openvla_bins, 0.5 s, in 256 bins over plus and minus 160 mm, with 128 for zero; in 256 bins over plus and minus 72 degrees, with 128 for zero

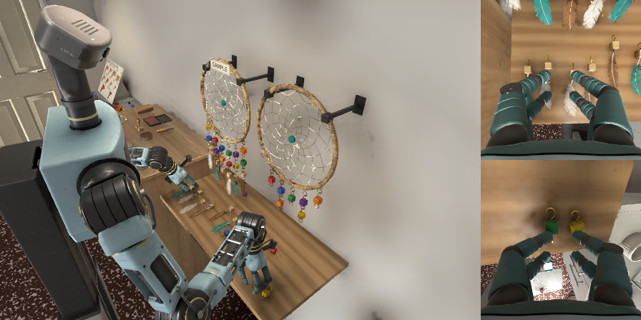R 46 392 937, 6 93 36, 57 26 -78, 28, tips 18 -19 129, 19 25 131, -19 25 131, -19 -25 131. L -214 109 1268, 44 53 72, 57 45 -68, 29, tips 19 23 131, 19 -23 131, -19 -22 131, -19 22 131. Base. Camera 874, -1 -84 -54

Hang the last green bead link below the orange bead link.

119 129 145 142 122 137 84 129 127 128 128 128 128 128 128 128 128 128 128 129 128 128 128 128 128 67 128 128 128 128 128 128 128 128 128 128 128 128 128 128 128
